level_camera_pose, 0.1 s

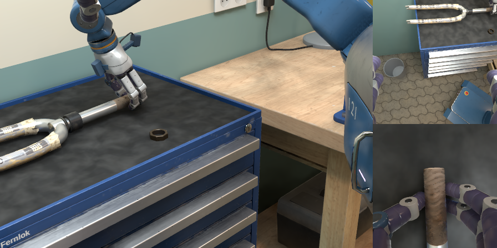R -135 488 1178, 27 93 25, 70 -1 -72, 16, tips 0 -17 144, 12 18 146, -12 15 145. L -163 140 526, -34 74 58, 84 -4 54, 126, tips 0 75 145, 12 -74 147, -12 -74 147. Camera 1474, -1 42 91, 100 2 0
R466622544527593525570499428016t500500500i500500500m500500500 L459535381466574558584496554126t500500500i500500500m500500500

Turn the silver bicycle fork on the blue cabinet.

R466621544527593526569500428001t500523489i500480492m500484493
